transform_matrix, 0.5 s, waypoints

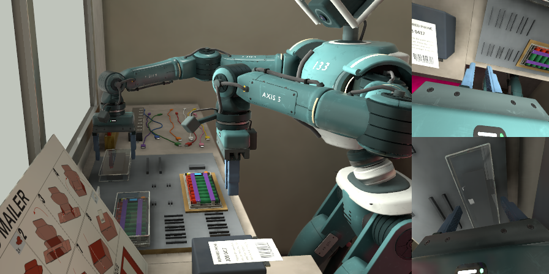R 630 -159 61, 0 0 -100, 100 0 0, 88. L 370 292 133, 0 0 -100, 0 -100 0, 24. Base. Camera 517 1170 485, -10 -96 -27, -99 11 0
right matrix: 0.002 1.000 0.003 0.630 1.000 -0.002 0.002 -0.159 0.002 0.003 -1.000 0.061; gripper: 0.088
left matrix: 1.000 0.000 0.000 0.370 0.000 -1.000 0.003 0.292 0.000 -0.003 -1.000 0.133; gripper: 0.024
base: 0.000 0.000 0.000

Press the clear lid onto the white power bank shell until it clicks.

right matrix: 0.003 1.000 0.003 0.630 1.000 -0.003 0.002 -0.158 0.002 0.003 -1.000 0.041
